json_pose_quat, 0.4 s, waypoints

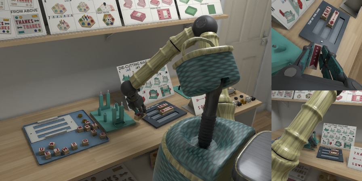R 622 -378 98, 4 -52 -85, -100 -7 0, 26. Camera -225 672 914, 58 -68 -45, -75 -66 3
{"arm": {"position": [0.622, -0.378, 0.098], "rotation": [0.186, 0.704, -0.655, 0.200], "gripper": 0.026}}

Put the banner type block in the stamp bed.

{"arm": {"position": [0.600, -0.493, 0.096], "rotation": [0.207, 0.636, -0.720, 0.185], "gripper": 0.000}}
